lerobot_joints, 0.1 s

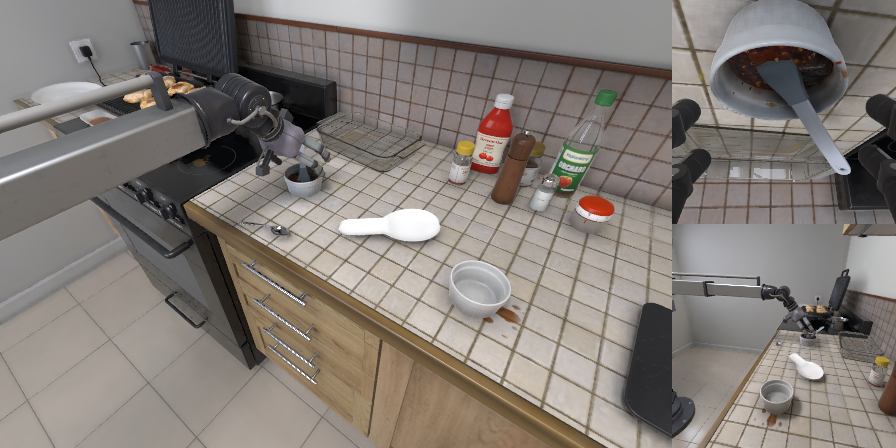R joints -6 240 285 9 -52 -103, 1196 154 81, 60 18 -78, -29 96 0, 103, tips 18 -60 147, 18 59 147, -18 59 147, -18 -59 147. Torso joints 857. Camera 762 -383 476, 54 53 -66, 69 -72 -2
{"j1.pos": -6.2, "j2.pos": 239.9, "j3.pos": 285.0, "j4.pos": 8.5, "j5.pos": -52.1, "j6.pos": -103.3, "grip.pos": 81, "thumb_x.pos": 18.5, "thumb_y.pos": -59.6, "thumb_z.pos": 146.7, "index_x.pos": 18.4, "index_y.pos": 59.0, "index_z.pos": 146.8, "middle_x.pos": -18.4, "middle_y.pos": 58.9, "middle_z.pos": 146.8, "ring_x.pos": -18.4, "ring_y.pos": -59.2, "ring_z.pos": 146.5, "t1.pos": 857.1}

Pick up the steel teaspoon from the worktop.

{"j1.pos": -6.2, "j2.pos": 238.1, "j3.pos": 283.2, "j4.pos": 8.7, "j5.pos": -52.0, "j6.pos": -102.7, "grip.pos": 81, "thumb_x.pos": 18.4, "thumb_y.pos": -57.0, "thumb_z.pos": 146.7, "index_x.pos": 18.4, "index_y.pos": 57.7, "index_z.pos": 146.8, "middle_x.pos": -18.4, "middle_y.pos": 57.6, "middle_z.pos": 146.8, "ring_x.pos": -18.4, "ring_y.pos": -57.1, "ring_z.pos": 146.5, "t1.pos": 857.0}
